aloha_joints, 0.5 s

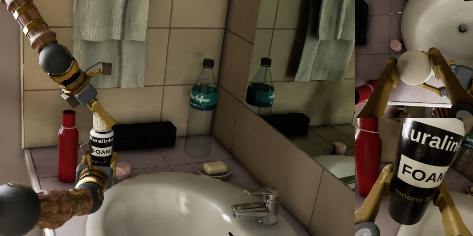R joints 71 -13 69 48 57 -27 26, 509 300 133, 21 98 -2, 98 -21 0, 57. L joints 149 33 21 122 -108 -47 -75, 511 298 251, 58 23 -78, 37 -93 1, 45. Torso joints 442. Camera 403 -939 790, 22 90 -39, 98 -19 10
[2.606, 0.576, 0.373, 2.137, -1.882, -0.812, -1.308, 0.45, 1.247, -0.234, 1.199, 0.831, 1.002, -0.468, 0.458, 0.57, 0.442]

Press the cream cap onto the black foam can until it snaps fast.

[2.586, 0.575, 0.370, 2.139, -1.912, -0.809, -1.281, 0.35, 1.248, -0.234, 1.199, 0.833, 1.002, -0.468, 0.458, 0.48, 0.443]
